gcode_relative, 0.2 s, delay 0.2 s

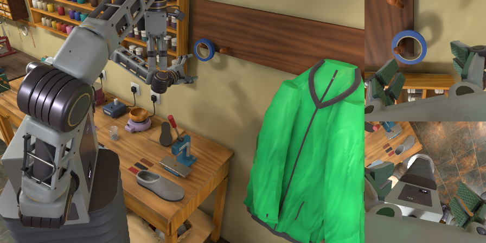R 353 15 1655, 0 0 -100, 0 -100 0, 112. L 537 518 1402, 69 72 -4, 23 -27 -94, 98. Camera 323 -795 2002, 11 81 -57, 99 -12 2

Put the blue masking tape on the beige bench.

T2 G91 G1 X1.1 Y-0.7 Z0.4 A0.5 B-0.2 C-0.1 S97.5
